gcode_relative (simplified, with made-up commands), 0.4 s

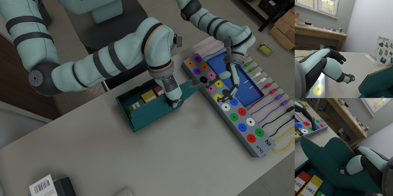R 503 9 228, -5 0 -100, 100 1 -5, 7, tips 13 28 104, 18 48 105, 4 48 105. L 549 179 168, 6 -87 -50, -100 -6 0, 48, tips 13 -9 105, 18 -69 106, 3 -70 105. Base. Camera 621 -132 697, -30 16 -94, 48 88 0

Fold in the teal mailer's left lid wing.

T1 G91 G1 X-0.2 Y-0.1 Z-19.8 A0.0 B0.0 C0.0 S0.3
T1 M100 (thumb) 0.6 9.3 -3.0
T1 M100 (index) -0.5 -8.7 -2.6
T1 M100 (middle) 0.0 -4.9 -1.5
T2 G91 G1 X-0.9 Y0.0 Z0.5 A0.0 B0.0 C0.0 S48.4
